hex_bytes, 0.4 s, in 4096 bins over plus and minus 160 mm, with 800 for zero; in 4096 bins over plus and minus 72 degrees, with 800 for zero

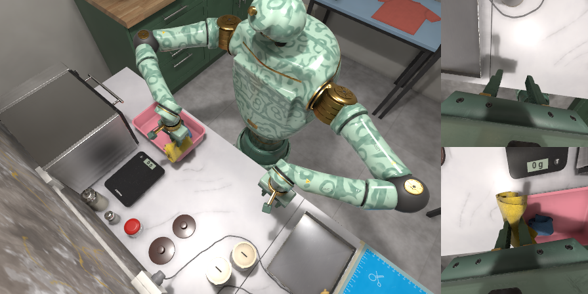R -179 869 515, -2 100 -2, -81 -1 59, 16. L 178 846 272, 0 100 0, -72 0 70, 49. Base. Camera 1026, 0 87 49, 100 0 0

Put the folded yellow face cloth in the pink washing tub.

639D128327FD800841EB98008008008008008008EA800800800
